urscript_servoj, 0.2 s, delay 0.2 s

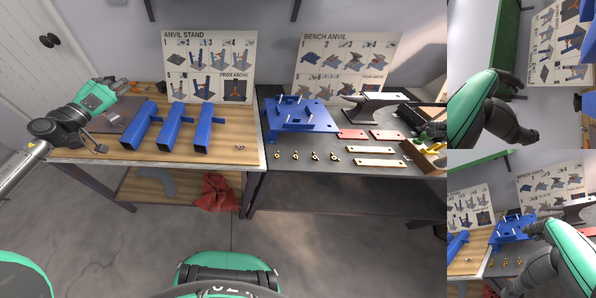R joints -18 35 68 128 -77 81 -154, 344 -384 243, 26 77 -59, 96 -24 11, 96, tips 15 -12 123, 21 106 124, 4 106 125, -13 107 122, -28 104 102. L joints -1 57 11 107 -54 10 60, 600 402 180, 93 23 -30, -35 79 -50, 76, tips 15 -1 124, 24 -92 125, 7 -93 125, -10 -40 67, -21 -39 60. Torso joints 211. Base. Head 4 42. Camera 153 6 454, 63 5 -78, 7 -100 -1
servoj([-0.3121, 0.6048, 1.1801, 2.2389, -1.3429, 1.4138, -2.6796]) # right
rq_move(0) # right
set_thumb([0.015, -0.012, 0.123]) # right
set_index([0.021, 0.106, 0.124]) # right
set_middle([0.004, 0.106, 0.125]) # right
set_ring([-0.013, 0.107, 0.122]) # right
set_little([-0.028, 0.104, 0.102]) # right
servoj([-0.0200, 0.9964, 0.1965, 1.8599, -0.9508, 0.1729, 1.0409]) # left
rq_move(52) # left
set_thumb([0.015, -0.001, 0.124]) # left
set_index([0.024, -0.092, 0.125]) # left
set_middle([0.007, -0.093, 0.125]) # left
set_ring([-0.010, -0.040, 0.067]) # left
set_little([-0.021, -0.039, 0.060]) # left
set_torso([0.211])
set_base([0.000, 0.000, 0.0000])
set_head([0.0667, 0.7258])

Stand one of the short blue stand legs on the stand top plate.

servoj([0.0566, 0.8346, 0.1190, 1.8484, -0.8411, -0.0917, 1.1307]) # left
set_index([0.023, -0.092, 0.125]) # left
